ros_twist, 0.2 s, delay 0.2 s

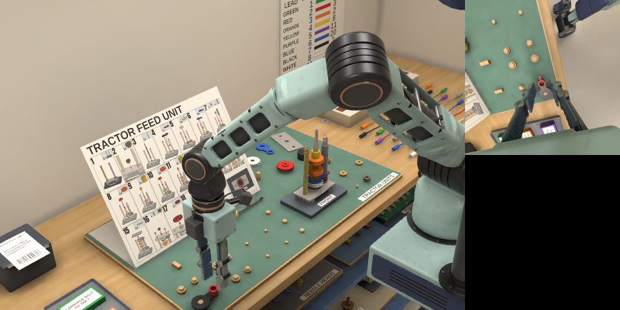R 351 344 874, -1 0 -100, -100 2 1, 36. Base. Camera -379 981 1748, 62 -59 -52, -71 -70 -4

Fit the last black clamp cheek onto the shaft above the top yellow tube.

twist: {linear: {x: 0.005, y: 0.006, z: -0.046}, angular: {x: 0.00, y: 0.00, z: 0.04}}
gripper: {position: 0.036}
cmd_vel: {linear: {x: 0.000, y: 0.000}, angular: {z: 0.00}}
